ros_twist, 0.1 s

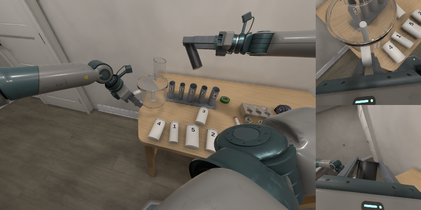R 464 -521 399, 90 42 -10, 34 -82 -46, 75. L 541 -278 129, -2 -50 -86, -100 6 -1, 22. Camera 117 -57 552, 56 -47 -68, -64 -77 0

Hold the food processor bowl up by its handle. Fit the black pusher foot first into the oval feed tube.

right_twist: {linear: {x: 0.021, y: 0.062, z: 0.130}, angular: {x: 0.08, y: -0.45, z: 0.48}}
right_gripper: {position: 0.066}
left_twist: {linear: {x: 0.009, y: 0.012, z: 0.032}, angular: {x: -0.01, y: 0.01, z: -0.18}}
left_gripper: {position: 0.000}
